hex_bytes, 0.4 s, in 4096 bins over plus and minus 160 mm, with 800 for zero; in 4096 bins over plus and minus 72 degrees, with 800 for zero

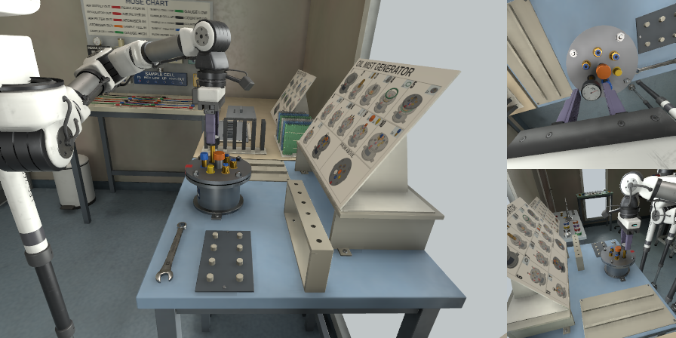R -92 213 687, 0 100 0, -4 0 -100, 42. Camera 1237, 2 40 92, 100 -5 0

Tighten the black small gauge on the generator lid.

7FF7FF51F800800800744
